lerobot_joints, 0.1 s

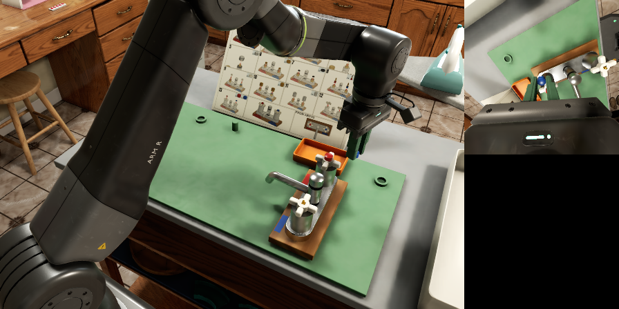R joints 16 49 62 0 69 90, 629 -231 171, 0 0 -100, -96 28 0, 17. Torso joints 491. Base. Camera -39 -360 715, 63 41 -66, 55 -84 0
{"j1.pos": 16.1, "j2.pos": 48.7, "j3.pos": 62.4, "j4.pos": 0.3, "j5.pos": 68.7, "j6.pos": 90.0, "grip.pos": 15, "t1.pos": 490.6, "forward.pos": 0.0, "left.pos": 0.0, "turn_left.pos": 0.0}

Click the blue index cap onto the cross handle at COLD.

{"j1.pos": 16.1, "j2.pos": 42.4, "j3.pos": 72.9, "j4.pos": 0.2, "j5.pos": 64.9, "j6.pos": 82.6, "grip.pos": 0, "t1.pos": 490.6, "forward.pos": 0.1, "left.pos": 0.0, "turn_left.pos": 0.0}
